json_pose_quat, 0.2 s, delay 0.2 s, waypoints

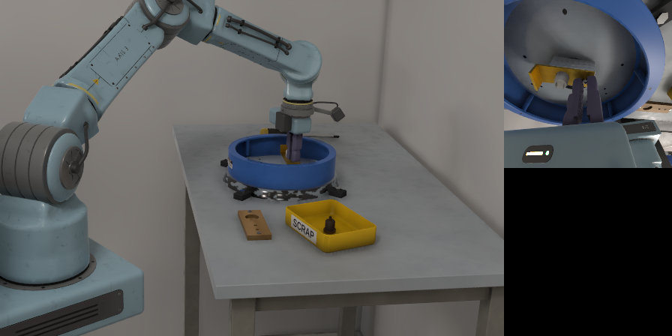R 687 77 65, -1 1 -100, -19 -98 0, 7. Camera -506 -1114 609, 63 70 -32, 75 -66 3
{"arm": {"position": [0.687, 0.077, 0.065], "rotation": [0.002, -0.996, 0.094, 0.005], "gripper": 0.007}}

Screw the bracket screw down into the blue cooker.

{"arm": {"position": [0.687, 0.076, 0.065], "rotation": [0.002, -0.999, 0.053, 0.005], "gripper": 0.017}}
